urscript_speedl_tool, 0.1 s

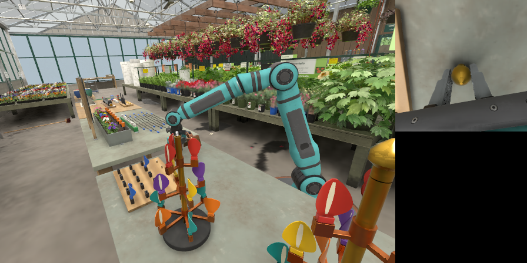R -137 482 922, 0 100 0, 58 0 81, 30. Base. Camera 509, -2 35 94, 100 5 0

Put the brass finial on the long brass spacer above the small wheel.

speedl(in_tool([-0.006, -0.002, -0.050, -0.02, -0.01, 0.00]), a=5)
rq_move(255)
set_base([0.000, 0.000, 0.00])
